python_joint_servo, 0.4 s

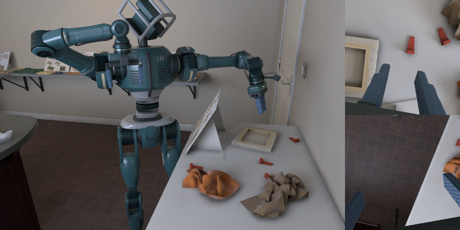R joints 127 40 -92 116 -55 97 -102, 328 -128 417, 0 0 -100, 0 100 0, 110. L joints 113 92 -108 116 -102 89 -116, 380 471 251, 19 17 -97, 65 -76 0, 36. Torso joints 503. Base. Camera 1338 -196 649, -91 23 -35, 26 97 -3
right.servo_j([2.220, 0.705, -1.609, 2.031, -0.955, 1.689, -1.787])
right.gripper.move(0.110)
left.servo_j([1.974, 1.611, -1.882, 2.028, -1.782, 1.551, -2.022])
left.gripper.move(0.036)
torso.move(0.503)
base.move(0.000, 0.000, 0.000)

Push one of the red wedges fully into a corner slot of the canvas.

right.servo_j([2.219, 0.705, -1.610, 2.032, -0.956, 1.688, -1.787])
left.servo_j([1.971, 1.767, -2.020, 1.920, -2.030, 1.427, -1.898])
